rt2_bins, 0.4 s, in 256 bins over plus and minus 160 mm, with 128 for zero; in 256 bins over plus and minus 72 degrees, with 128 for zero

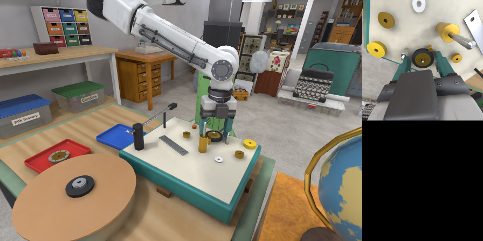R 520 370 888, 0 0 -100, 73 -68 0, 68. Base. Camera 981 618 1208, -67 -57 -47, -66 75 4

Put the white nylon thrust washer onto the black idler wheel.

0 128 129 158 128 128 128 158 128 128 128
